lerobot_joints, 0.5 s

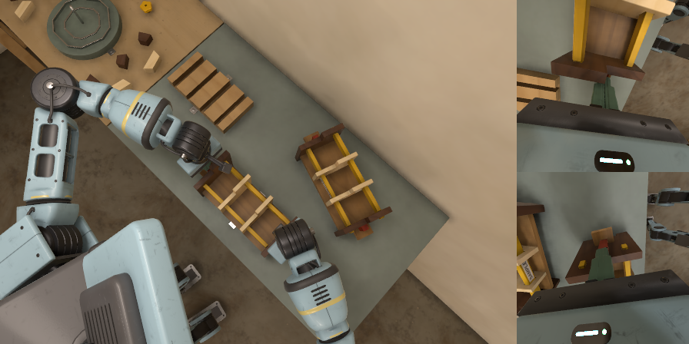R joints 105 19 -84 96 85 -94 -23, 474 -39 136, 0 1 -100, -99 -16 -1, 0. L joints 121 59 -104 120 -87 81 -21, 421 266 134, 0 -3 -100, -99 -16 0, 0. Torso joints 454. Base. Camera 385 -32 1137, 14 19 -97, 81 -59 0
{"right_j1.pos": 105.3, "right_j2.pos": 19.0, "right_j3.pos": -84.1, "right_j4.pos": 95.7, "right_j5.pos": 85.2, "right_j6.pos": -93.8, "right_j7.pos": -23.3, "right_grip.pos": 0, "left_j1.pos": 121.4, "left_j2.pos": 58.9, "left_j3.pos": -104.3, "left_j4.pos": 120.0, "left_j5.pos": -87.3, "left_j6.pos": 81.3, "left_j7.pos": -20.8, "left_grip.pos": 0, "t1.pos": 453.5, "forward.pos": 0.0, "left.pos": 0.0, "turn_left.pos": 0.0}

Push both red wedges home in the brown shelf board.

{"right_j1.pos": 104.4, "right_j2.pos": 18.7, "right_j3.pos": -84.7, "right_j4.pos": 95.5, "right_j5.pos": 84.2, "right_j6.pos": -93.1, "right_j7.pos": -23.2, "right_grip.pos": 0, "left_j1.pos": 120.1, "left_j2.pos": 58.5, "left_j3.pos": -104.9, "left_j4.pos": 120.1, "left_j5.pos": -89.2, "left_j6.pos": 80.3, "left_j7.pos": -19.7, "left_grip.pos": 0, "t1.pos": 453.4, "forward.pos": 0.0, "left.pos": 0.2, "turn_left.pos": 0.0}
